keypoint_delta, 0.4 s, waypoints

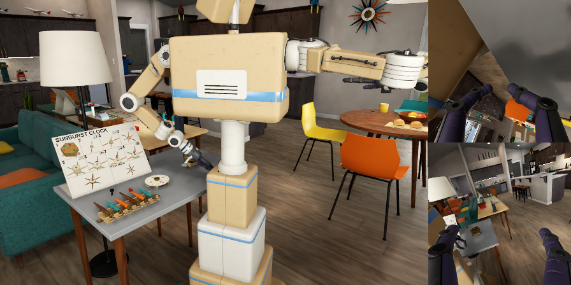R 577 143 1171, -55 14 82, 82 27 50, 126, tips 0 -74 146, 0 74 147. L -28 570 1318, 70 71 1, -38 36 85, 22, tips 0 20 146, 0 -19 147. Base. Camera 637, -1 31 95, 100 2 0

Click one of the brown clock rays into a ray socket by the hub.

R500500500499500499499500499 L432506431466521517449547498t500500500i500500500 B500500500
